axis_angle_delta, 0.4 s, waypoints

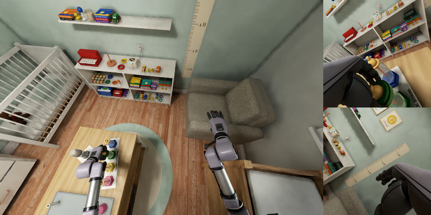R 408 -369 1163, 42 -38 -82, 89 2 45, 96, tips 15 -12 123, 26 105 124, 5 106 125, -16 106 122, -40 102 103. L 395 389 925, 0 1 -100, -100 -6 0, 50, tips 15 -13 124, 23 -78 126, 5 -77 125, -11 -41 63, -27 -38 57. Base. Camera 224 -12 1800, 48 -9 -87, -19 -98 0

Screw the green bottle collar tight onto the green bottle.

right position: 0.0 0.0 0.0; rotation: -0.83 -0.36 -0.43 0.1
left position: 0.0 -0.1 0.0; rotation: -0.01 0.00 -1.00 44.1; gripper: 3.5; thumb: 0.0 -0.4 0.0; index: 0.0 0.2 0.0; middle: 0.0 0.4 0.0; ring: 0.0 0.0 0.0; little: 0.0 0.0 -0.1
base: 0.0 0.0 0.0
